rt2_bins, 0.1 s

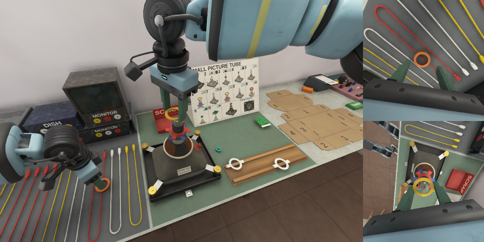R 489 17 307, -1 0 -100, 71 71 0, 51. L 413 300 60, 0 1 -100, 67 74 1, 67. Base. Head 0 44. Camera 195 0 556, 72 0 -70, -1 -100 0

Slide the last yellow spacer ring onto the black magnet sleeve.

0 131 125 120 128 128 128 165 128 128 128 128 128 128 101 128 128 128 128 128
